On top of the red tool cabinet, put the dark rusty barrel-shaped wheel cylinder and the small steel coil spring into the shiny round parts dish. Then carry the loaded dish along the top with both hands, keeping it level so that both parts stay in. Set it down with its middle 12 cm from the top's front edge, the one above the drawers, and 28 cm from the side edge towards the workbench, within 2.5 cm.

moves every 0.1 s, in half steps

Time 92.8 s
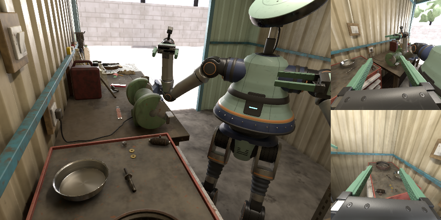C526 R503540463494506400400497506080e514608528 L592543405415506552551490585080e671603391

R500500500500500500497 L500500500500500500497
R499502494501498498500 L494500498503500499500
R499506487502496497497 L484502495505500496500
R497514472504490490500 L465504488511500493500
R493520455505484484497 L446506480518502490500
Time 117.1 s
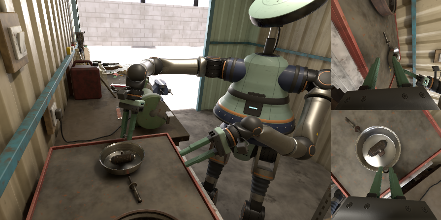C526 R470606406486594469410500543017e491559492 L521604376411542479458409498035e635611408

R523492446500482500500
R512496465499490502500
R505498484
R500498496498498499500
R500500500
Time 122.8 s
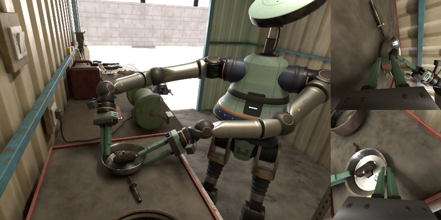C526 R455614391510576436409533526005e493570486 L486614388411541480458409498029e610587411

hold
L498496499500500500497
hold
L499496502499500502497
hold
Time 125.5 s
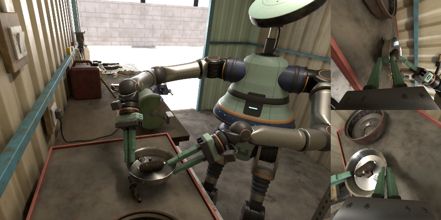C526 R480605372509576436410533527005e495567479 L512605369412543479456410499023e635587389

R544514471 L527512479
R533524481 L515522488
R524530489 L505528496
R517528492 L497526501
R515524495 L495520504
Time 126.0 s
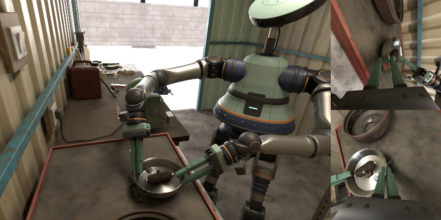C526 R485612368509577436410533527005e496570476 L517612364412543478456410499023e640591389

R514514497 L494510506
R514506497 L494504506
hold
R512504496
hold
hold
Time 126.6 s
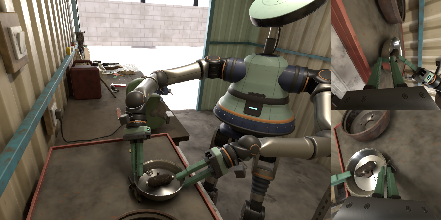C526 R485614368509577436409533526005e496570475 L517614365412542478457410499023e640592389

R512504496499498497519 L492500505501502503508
hold
hold
R500500500
hold
L500504500
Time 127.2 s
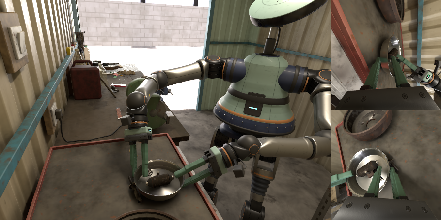C526 R487614368511576436410534526024e497571475 L516613365411541479458409499031e639592389

R499496502 L503502499
R497490505 L509500501
R493476512 L521494504
R493462519 L533486504
R492448531 L543480506
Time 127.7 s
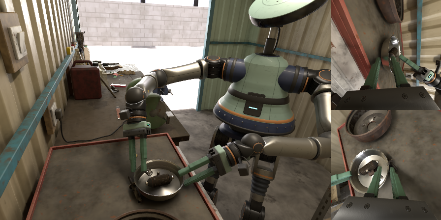C526 R486609370511576436410534526024e495569478 L520612366411541479458409499031e644593388

R495440542 L552474511
R500442549 L556466516
R505448553500500500500 L558462520503500499500
R506460546 L556462524
R504474531 L550464522
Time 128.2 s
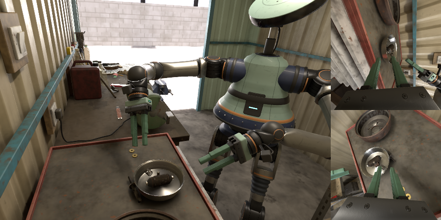C526 R486595383510576436410534526024e491564490 L536602371411542479458409498031e658594385

R502486515 L539472517
L525482509
L513492506
R500500500
hold
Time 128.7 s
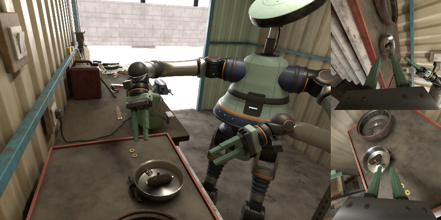C526 R486593385511576436410534526024e491563492 L542598373412542479458409498031e664593384

hold
L500500500
hold
hold
hold
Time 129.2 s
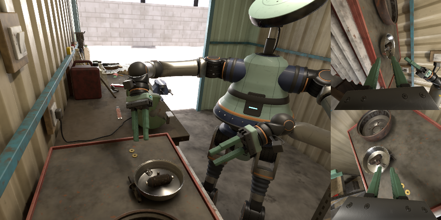C526 R486593385511576436410534526024e491563492 L542598373412542479458409498031e664593384

hold
hold
hold
hold
hold
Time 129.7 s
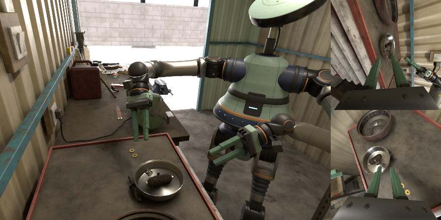C526 R486593385511576436410534526024e491563492 L542598373412542479458409498031e664593384

done
